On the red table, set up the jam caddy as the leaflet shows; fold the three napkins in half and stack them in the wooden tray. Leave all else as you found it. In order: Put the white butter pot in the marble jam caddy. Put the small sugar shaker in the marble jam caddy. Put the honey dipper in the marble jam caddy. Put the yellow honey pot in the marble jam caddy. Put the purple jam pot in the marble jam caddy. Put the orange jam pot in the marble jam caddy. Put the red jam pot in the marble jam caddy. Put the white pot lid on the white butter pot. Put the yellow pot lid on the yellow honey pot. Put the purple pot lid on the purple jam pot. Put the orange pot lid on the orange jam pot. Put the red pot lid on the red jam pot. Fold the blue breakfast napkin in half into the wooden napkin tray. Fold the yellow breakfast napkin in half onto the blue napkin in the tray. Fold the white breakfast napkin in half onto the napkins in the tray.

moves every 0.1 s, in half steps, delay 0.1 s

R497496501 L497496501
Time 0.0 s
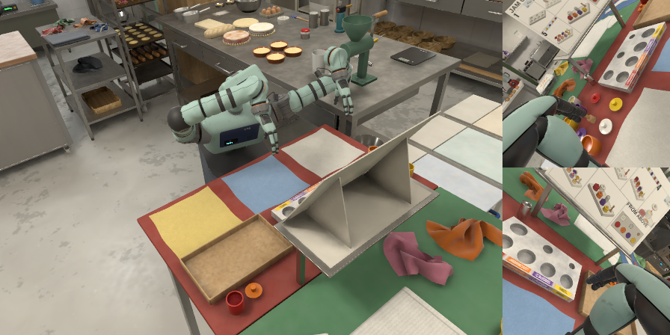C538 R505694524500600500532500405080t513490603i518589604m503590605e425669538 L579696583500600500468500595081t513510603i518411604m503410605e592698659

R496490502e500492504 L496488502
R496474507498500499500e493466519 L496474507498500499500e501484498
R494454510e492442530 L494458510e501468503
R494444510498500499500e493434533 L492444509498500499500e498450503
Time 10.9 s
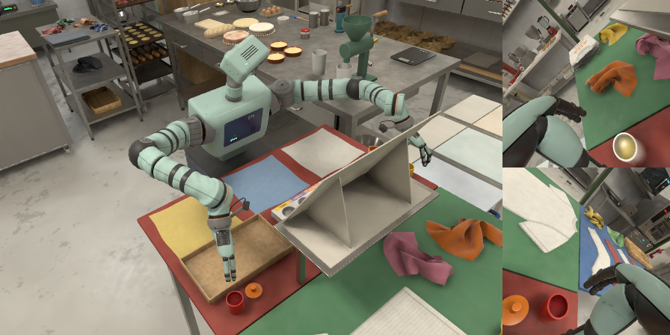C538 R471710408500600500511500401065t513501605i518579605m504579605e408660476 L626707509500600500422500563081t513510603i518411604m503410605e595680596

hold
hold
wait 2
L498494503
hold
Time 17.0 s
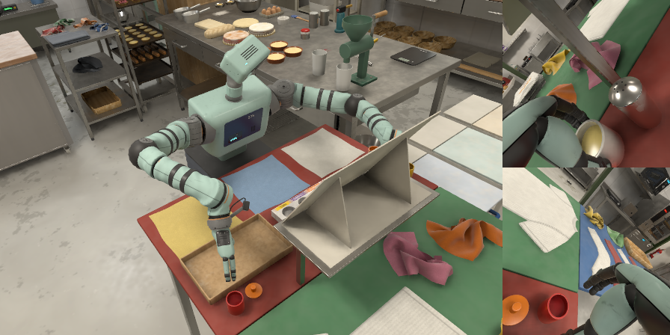C538 R471710408500600500511500401065t513501605i518579605m504579605e408660476 L615737495500600500464500593047t513491605i518432606m504432605e594696590

Lt501489499i500506499m500506499
Lt501481497i500511498m500508498
Lt501480497i500512498
Lt501479496i499513498m500508498
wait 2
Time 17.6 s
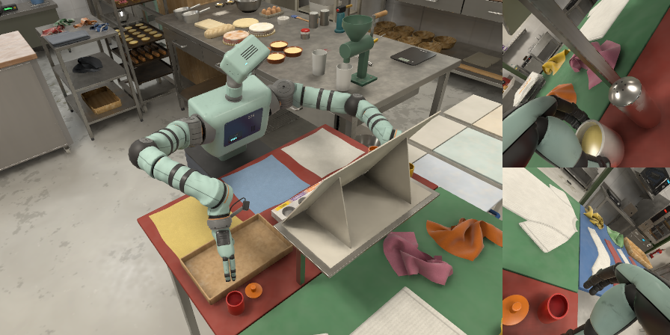C538 R471710408500600500511500401065t513501605i518579605m504579605e408660476 L615737495500600500464500593043t513489604i518433605m503434605e594696590

L496484502
L493470508
L487462518
L477458528499500502500
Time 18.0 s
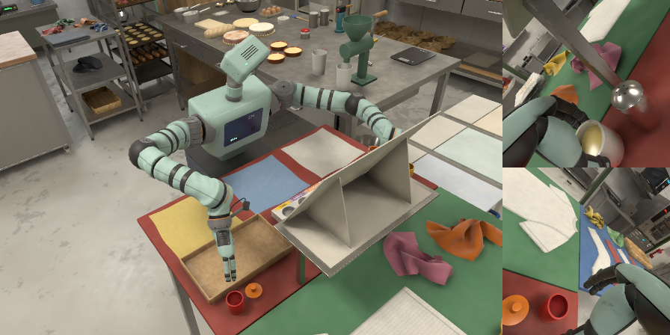C538 R472710407500600500511500401065t513501605i518579605m504579605e408660476 L614733496500600500464500593043t513489604i518433605m503434605e595694592

L464464542
L454474552
L446480549
L440482539
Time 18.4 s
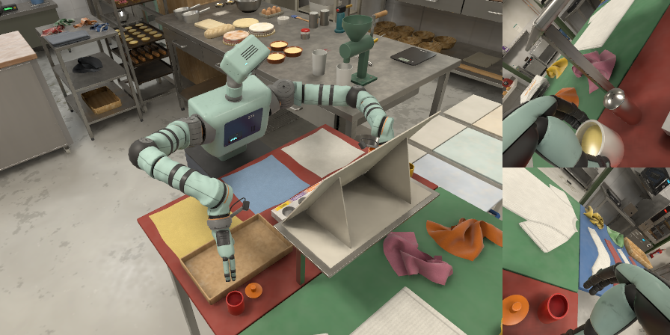C538 R471710408500600500511500401065t513501605i518579605m504579605e408660476 L606727505500600500464500593043t513489604i518433605m503434605e597690603

L433486524
L428490504
L425494489
L429496479
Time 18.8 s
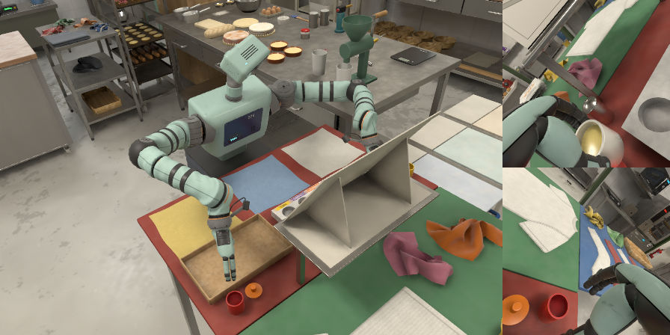C538 R471710408500600500511500401065t513501605i518579605m504579605e408660476 L591725508500600500464500593043t513489604i518433605m503434605e597688603

L439496478
L448496482
L459500488
L470500492
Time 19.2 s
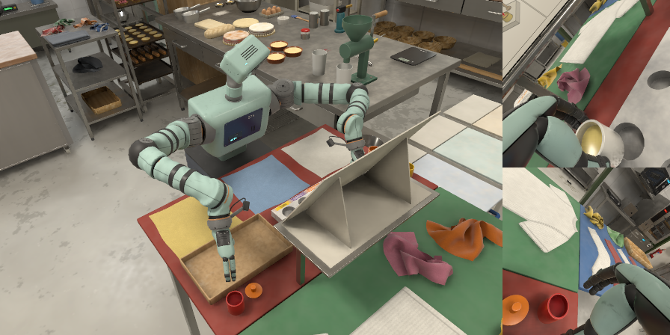C538 R471710407500600500511500401065t513501605i518579605m504579605e408660476 L578725504500600500464500593043t513489604i518433605m503434605e596688595

L483504497
L491508499
hold
L499500502
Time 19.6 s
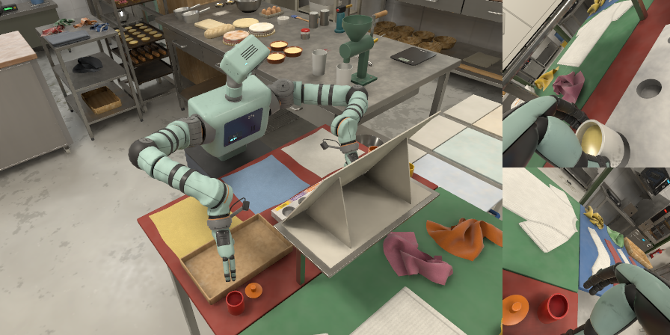C538 R471710408500600500511500401065t513501605i518579605m504579605e408660476 L575727503500600500464500593043t513489604i518433605m503434605e595689594

hold
hold
hold
L501500503
L501504503
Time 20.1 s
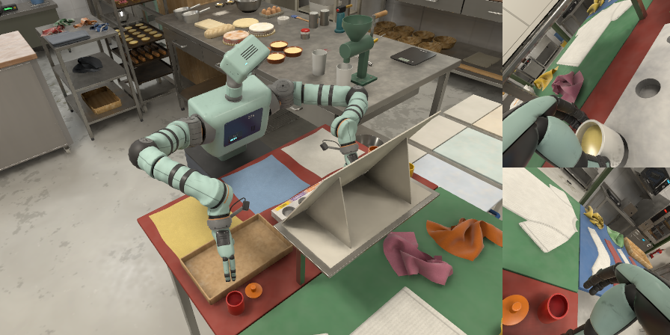C538 R471710408500600500511500401065t513501605i518579605m504579605e408660476 L575727503500600500464500593043t513489604i518433605m503434605e595690594

L499506502
L499506502
L499506502t500480497
L498508503498500499500
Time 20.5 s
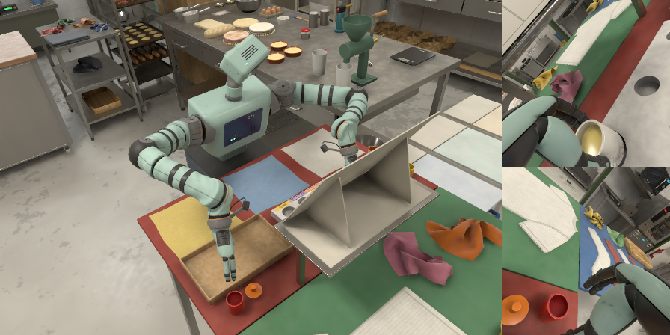C538 R471710407500600500511500401065t513501605i518579605m504579605e408660476 L575729502500600500464500593043t513489604i518433605m503434605e595691594

L498508503
L501506503
L499506502
L499506502
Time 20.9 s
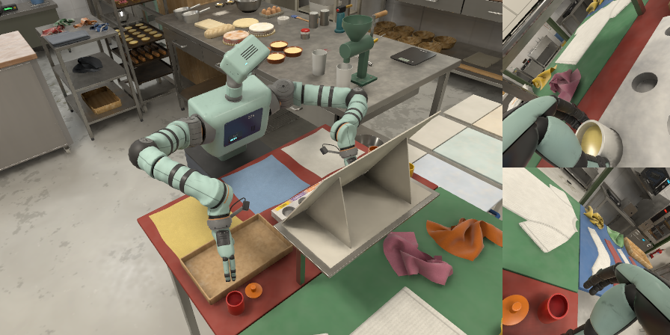C538 R471710408500600500511500401065t513501605i518579605m504579605e408660476 L575732503500600499464500593043t512489605i518434605m503434605e595692594

L499506502
L499508502
L501508503
L500506504
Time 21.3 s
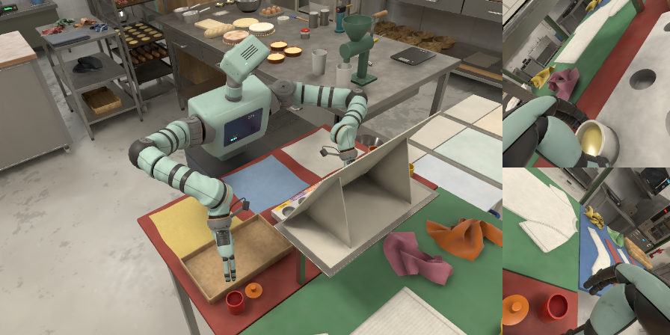C538 R471710408500600500511500401065t513501605i518579605m504579605e408660476 L575734502500600499464501593043t512489605i518434605m503434605e595693594

L499496502
hold
L501498503
hold
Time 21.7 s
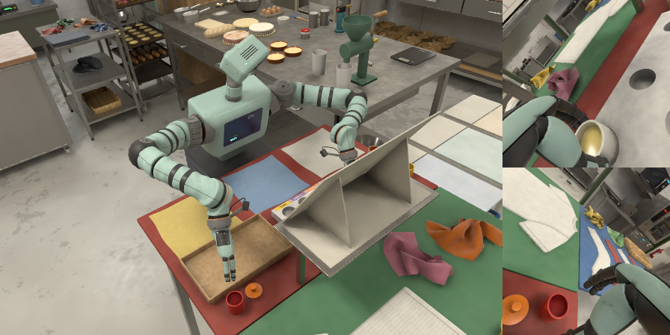C538 R471710407500600500511500401065t513501605i518579605m504579605e408660476 L575734502500600500464500593043t512489605i518434605m503434605e595693594

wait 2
Lt502481497i499512498m501508499
Lt501491499i500506499m501504499
Lt499500500i500499500m500499500
Lt500501500
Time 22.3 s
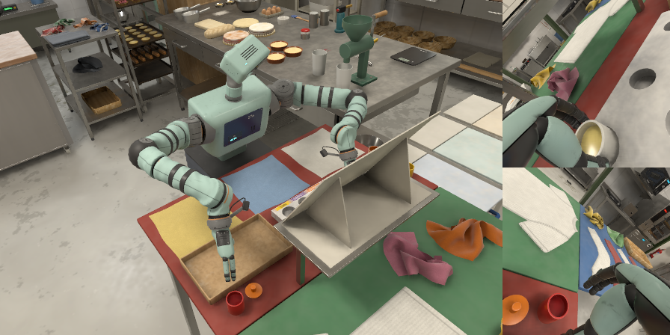C538 R471710408500600500511500401065t513501605i518579605m504579605e408660476 L575734502500600500464500593044t512490604i518433605m503434605e595693594

Lt500501500i500498500m500498500
Lt500502500i500498500m500498500
Lt500503500i500497500m500497500
Lt500508500i500492500m500492500
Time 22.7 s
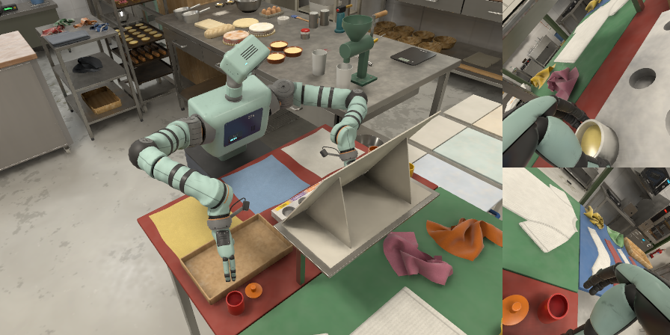C538 R471710408500600500511500401065t513501605i518579605m504579605e408660476 L575734502500600500464500593050t512492605i518430605m503431605e595693594

Lm500492500
Lt501505500
hold
hold
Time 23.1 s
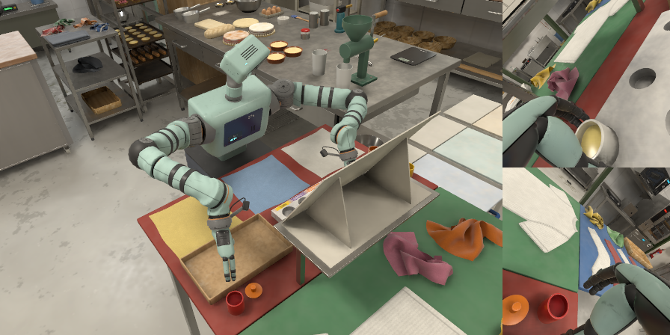C538 R471710408500600500511500401065t513501605i518579605m504579605e408660476 L575734502500600499464501593064t513499605i518423605m503423605e595693594

hold
L498486503
L498474503
L501462503
L505456503i500501500
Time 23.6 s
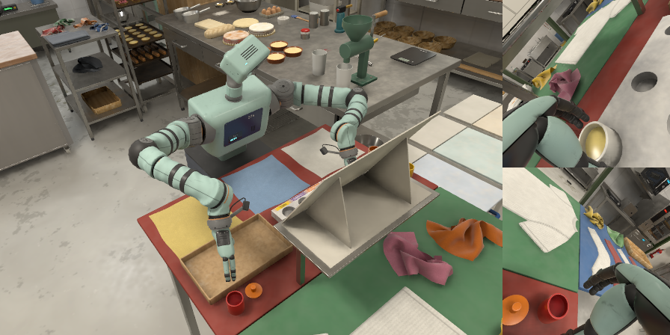C538 R471710408500600500511500401065t513501605i518579605m504579605e408660476 L575729503500600499464501593065t513500605i518423605m503423605e595691594

L517466507496490507500t500495500i500504500m500502500
L528478512489478515500t500498500i500501500
L533486515487474518500t500497500i500502500
L537490517487474518500t499500500
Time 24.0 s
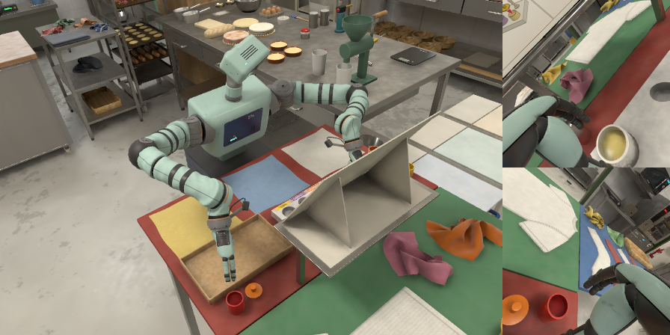C538 R471710408500600500511500401065t513501605i518579605m504579605e408660476 L580724504491599493452502588060t513497605i518425605m503425605e596689599

L537492517488474516500t500499500i500501500
L536494514488474516500t500498500m500502500
L536494514487474518500t500496500i500503500
L534494513485474517500t500498500i500502500
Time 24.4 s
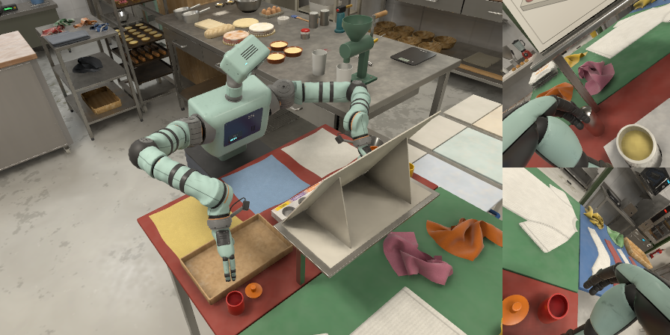C538 R471710408500600500511500401065t513501605i518579605m504579605e408660476 L588723507480596481435502576057t513495605i518426605m503426605e597689606

L531494506486474515500t500497500i500503500m500501500
L531496499488474516500t500500499i500499500
L533500482486480515500t500501500i500499500
L534504465483486513500t500501500i500499500
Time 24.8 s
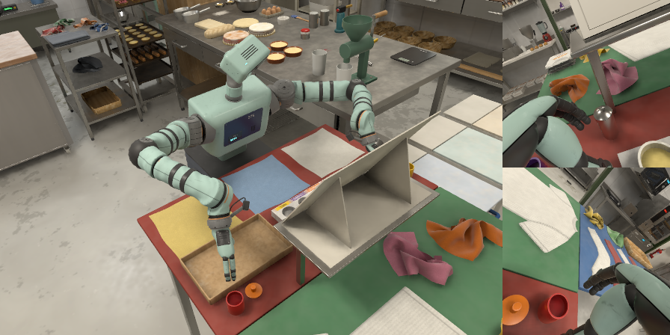C538 R471710408500600500511500401065t513501605i518579605m504579605e408660476 L596723505473590467422500562054t513494604i518428605m503427605e598691609

L530508453482488511500
L522512450485488510500
L507520460490494506500
L493528473
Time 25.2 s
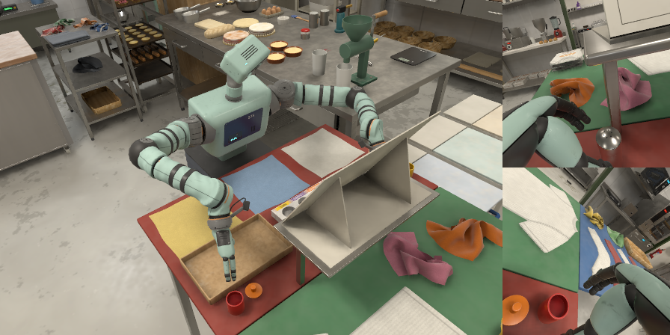C538 R472710407500600500511500401065t513501605i518579605m504579605e408660476 L600726494469584456418500557055t513494604i518427605m503427605e597697602

L488526484
L490518490
L492514493
L494510494
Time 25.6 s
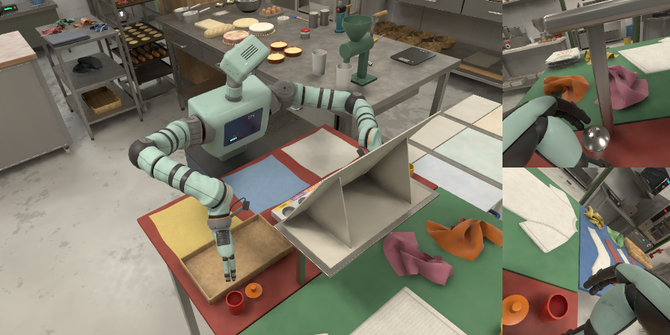C538 R471710408500600500511500401065t513501605i518579605m504579605e408660476 L599732491470584455418500557055t513494604i518427605m503427605e596700599

hold
hold
hold
Lt500495500i500505500m500505500
hold
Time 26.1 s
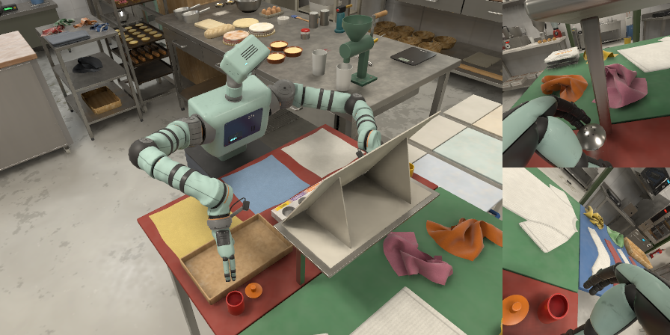C538 R471710408500600500511500401065t513501605i518579605m504579605e408660476 L598732490470584455418500557053t513493604i518428605m503428605e596701598

Lt500495500i500505500m500505500
Lt500495500i500505500m500505500
Lt500496500i500505500m500505500
Lt500496500i500505500m500505500
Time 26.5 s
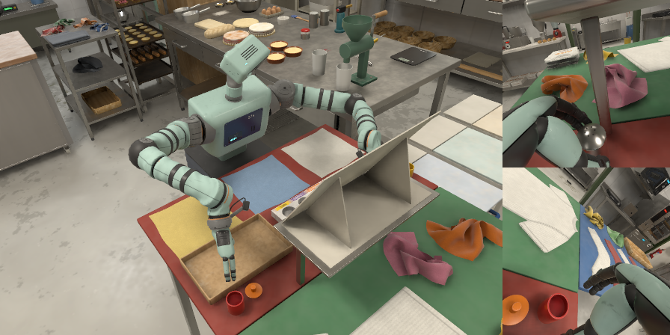C538 R471710408500600500511500401065t513501605i518579605m504579605e408660476 L598732490470584455418500557040t513487604i518435605m503435605e596701598

Lt500496500i500505500m500505500
Lt500496500i500505500m500505500
Lt500496500i500505500m500505500
Lt499500500i500501500m500501500
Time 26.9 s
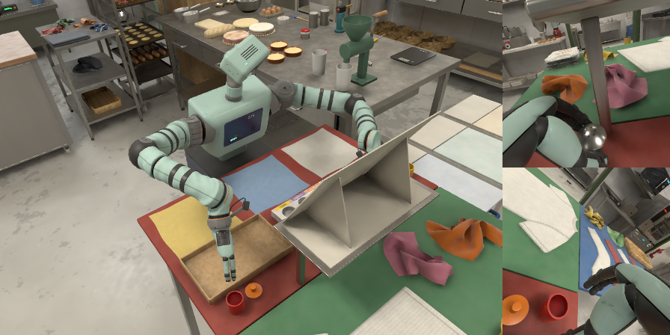C538 R471710408500600500511500401065t513501605i518579605m504579605e408660476 L598732490470584455418500557033t513485605i518440606m503440606e596701598

Lt500494499i500504499m500501499
Lt501487497i500507498m500503498
Lt502483496i499510497m501505498
hold
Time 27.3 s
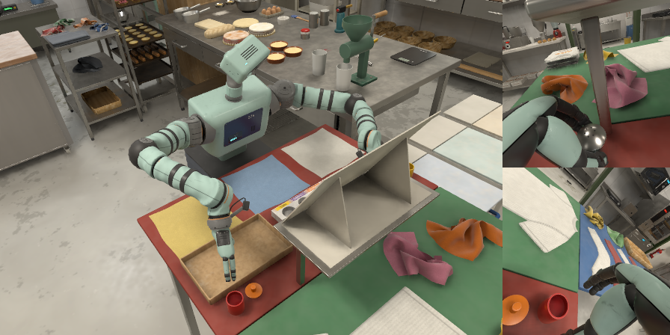C538 R471710408500600500511500401065t513501605i518579605m504579605e408660476 L598732490470584455418500557031t513483604i518440605m503440605e596701598

Lt501484497i499511498m500506499
Lm500506499
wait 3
L499486506
L499472513
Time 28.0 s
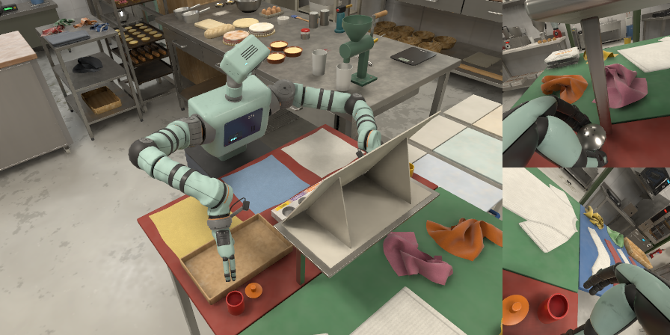C538 R471710408500600500511500401065t513501605i518579605m504579605e408660476 L598732490470584455418500557031t513483604i517440605m503440605e596700599

L497464529
L492460542
L489460551
L482460559
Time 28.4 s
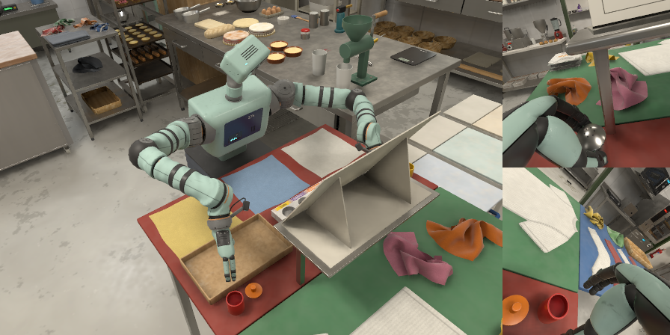C538 R471710408500600500511500401065t513501605i518579605m504579605e408660476 L597725497470584455417501556030t513483604i517440605m503440605e597695607

L471458555502506501500
L458456545502512501500
L446460529499516502500
L437464512499518502500
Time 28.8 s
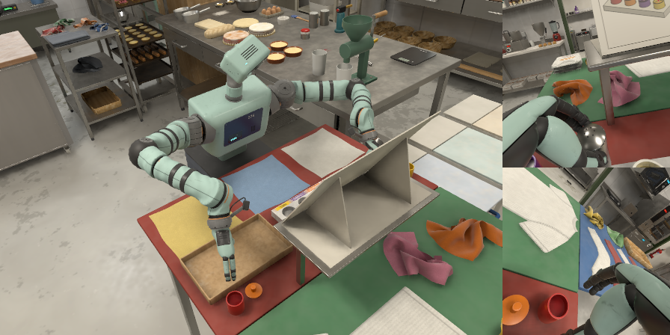C538 R471710408500600500511500401065t513501605i518579605m504579605e408660476 L590716508468584457421501561030t513483604i517441605m503440605e598689615

L432472493502520501500
L431482479502520501500
L434492466500520500500
L436498458500520500500e496510440
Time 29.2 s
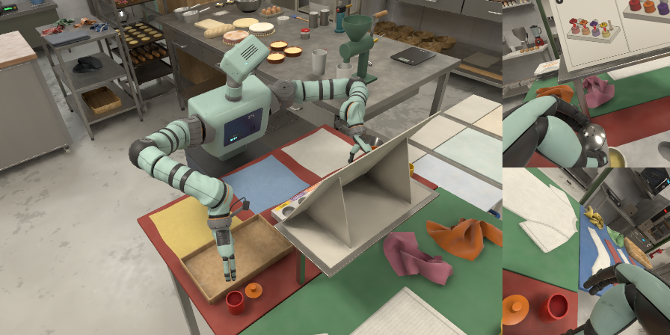C538 R471710408500600500511500401065t513501605i518579605m504579605e408660476 L575712505461584463430500572030t513483604i517441605m503440605e597689608

L440502456499520502500
L442502457499518502500
L444508456500516500500
L447512455498516499500
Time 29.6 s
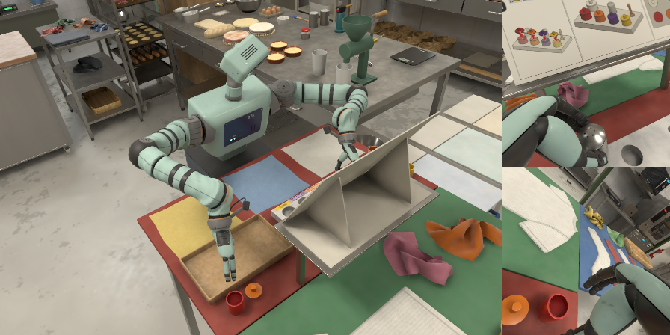C538 R471710408500600500511500401065t513501605i518579605m504579605e408660476 L562714495456584469442500581030t513483604i517441605m503440605e595692594

L457516459497512501500
L468520468499508502500
L481522482
L491522492
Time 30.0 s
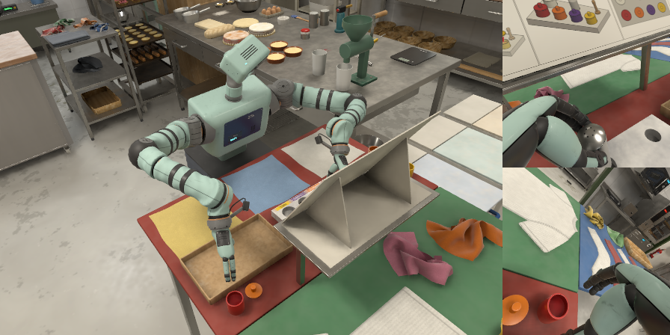C538 R471711407500600500511500401065t513501605i518579605m504579605e408660476 L553718487453584473449499586030t513483604i517441605m503440605e592696586

L497518498498500499500
L498512503
L500506504
hold
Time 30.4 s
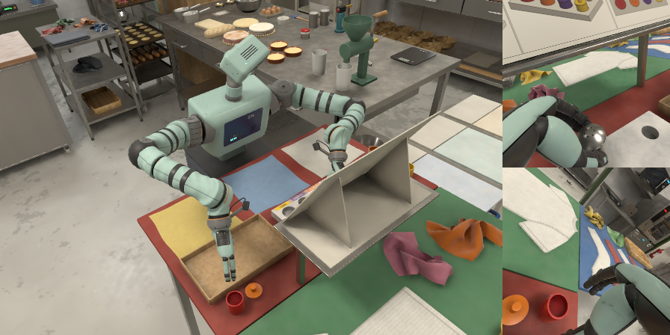C538 R471710407500600500511500401065t513501605i518579605m504579605e408660476 L552722486454584472449500586030t513483604i517441605m503440605e592699585

hold
hold
L501498503
L501502505
L501506505500502500500
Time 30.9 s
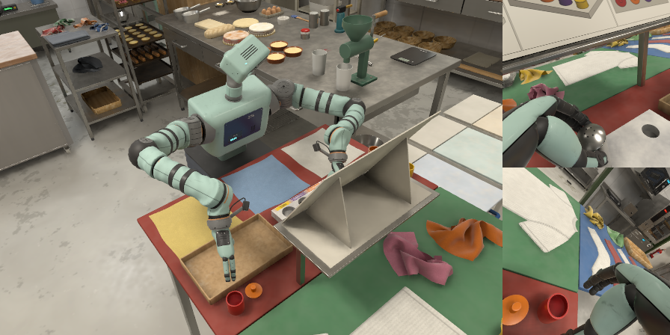C538 R471710407500600500511500401065t513501605i518579605m504579605e408660476 L553723486454584472449500586030t513483604i517441605m503440605e592699586

L501506503
L499506502
L498506503
L498506503
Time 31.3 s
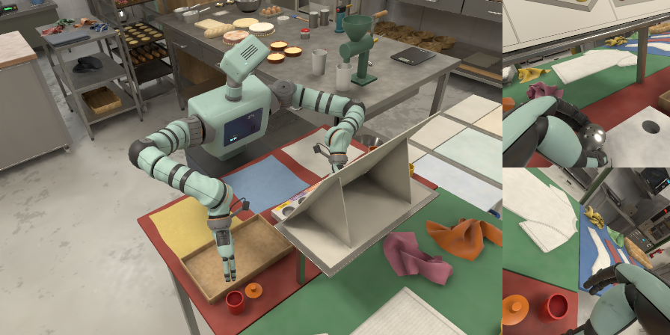C538 R471710407500600500511500401065t513501605i518579605m504579605e408660476 L553726486453584473450500586030t513483604i517441605m503440605e592700586

L501506503
L501508503
L499508502
L499506502
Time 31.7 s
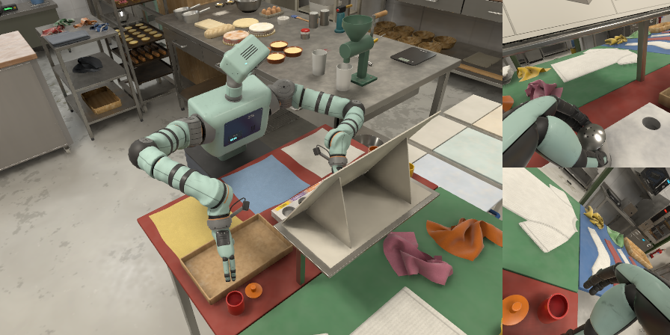C538 R471710407500600500511500401065t513501605i518579605m504579605e408660476 L553728486453584473450500586030t513483604i517441605m503440605e592702586

L501506503
L500506504
L498506503
L499504502
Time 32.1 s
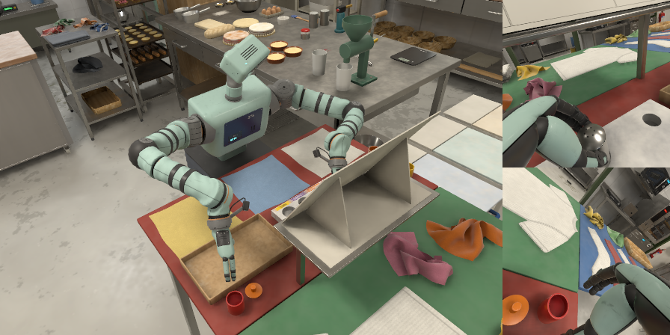C538 R471710408500600500511500401065t513501605i518579605m504579605e408660476 L552730486453584473450500586030t513483604i518440605m503440605e592703586

L501502503
hold
hold
L501498503
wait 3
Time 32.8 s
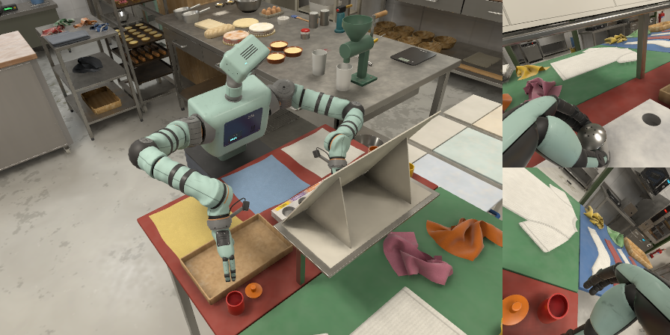C538 R471710408500600500511500401065t513501605i518579605m504579605e408660476 L553730486453584473450500586032t513484605i518440606m503440605e592703586

Lt500490498i500507498m500503499
Lt500498500i500501500m500501500
Lt500501500i500499500m500499500
Lt500501500i500498500m500498500
Lt500502500i500498500m500498500
Lt500502500i500498500m500497500
L499496502t500507500i500493500m500493500
Lt500509500i500490500m500490500
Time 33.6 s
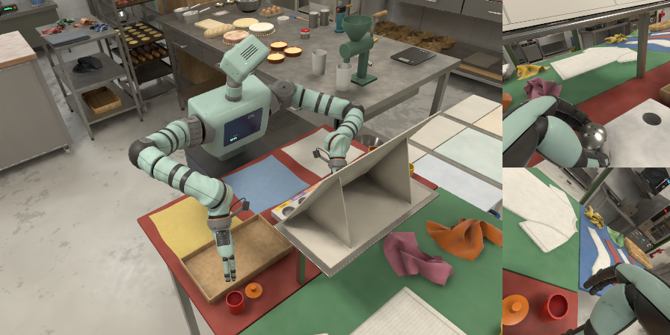C538 R471710407500600500511500401065t513501605i518579605m504579605e408660476 L553730486453584473450500586037t513486605i518437606m503437605e592703586

Lt499507500
hold
hold
hold
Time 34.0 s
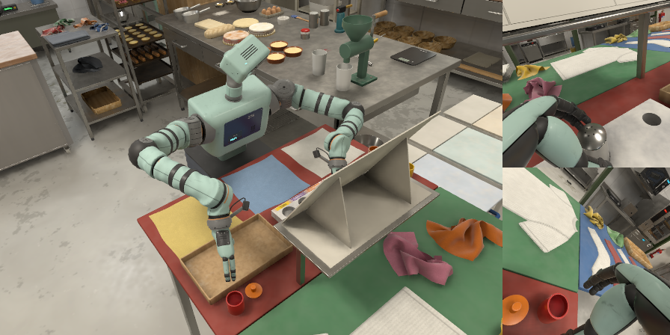C538 R471710407500600500511500401065t513501605i518579605m504579605e408660476 L553730486453584473450500586054t513494605i518428606m503428605e592703586

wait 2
L503486506
L510472510
L517458515498500499500
L522450522499500497500t500499500i500501500m500501500
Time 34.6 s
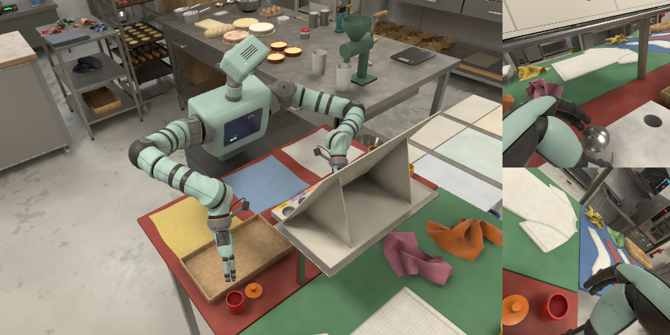C538 R471710407500600500511500401065t513501605i518579605m504579605e408660476 L554726487454584472450500586055t513494605i518428606m503428605e593700588

L533458538504500493500t500496500i500502500
L544470551508502486500t500499500
L550476557510504483500t500498500m500502500
L551480560512502484500t500493500i500505500m500504500
